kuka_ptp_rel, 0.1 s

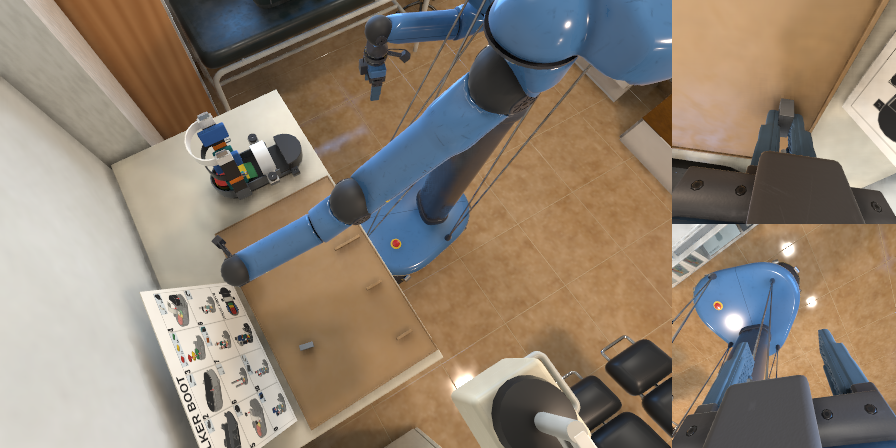R joints 1 -46 140 0 -94 0, 166 -216 103, 0 0 -100, 0 -100 0, 72. L joints 14 41 33 21 -72 90, 648 277 31, 12 -32 -94, 94 34 0, 13. Torso joints 755. Base. Camera 421 591 1121, -5 -34 -94, -98 18 -1

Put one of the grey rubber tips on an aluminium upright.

L: GRIP(0.0)
